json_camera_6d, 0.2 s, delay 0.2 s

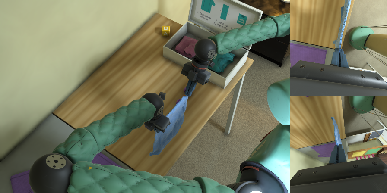R 185 -16 1686, -27 84 47, 80 47 -38, 2. L 49 130 1583, 13 48 87, 80 47 -38, 3. Base. Camera 1670, -4 -58 -81
{"right": {"position": [0.185, -0.016, 1.686], "rotation": [0.540, -0.275, 0.796, 0.797, 0.473, -0.377], "gripper": 0.002}, "left": {"position": [0.049, 0.130, 1.583], "rotation": [0.592, -0.740, 0.321, 0.796, 0.473, -0.377], "gripper": 0.003}, "base": [0.000, 0.000, 0.000]}

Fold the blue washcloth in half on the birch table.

{"right": {"position": [0.184, -0.015, 1.686], "rotation": [0.541, -0.274, 0.795, 0.795, 0.474, -0.377], "gripper": 0.000}, "left": {"position": [0.047, 0.131, 1.583], "rotation": [0.593, -0.739, 0.320, 0.795, 0.475, -0.378], "gripper": 0.001}, "base": [0.000, 0.000, 0.000]}
